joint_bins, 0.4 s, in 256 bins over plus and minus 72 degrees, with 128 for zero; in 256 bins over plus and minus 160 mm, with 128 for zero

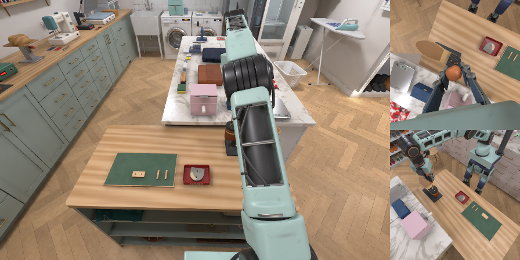R joints -8 54 -23 37 9 99 135, 645 -31 350, -15 -16 -98, -63 77 -2, 32. Torso joints 445. Base. Camera 2 136 765, 72 1 -70, 2 -100 0

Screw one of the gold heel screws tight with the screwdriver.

119 109 134 163 111 98 70 0 128 128 128 128
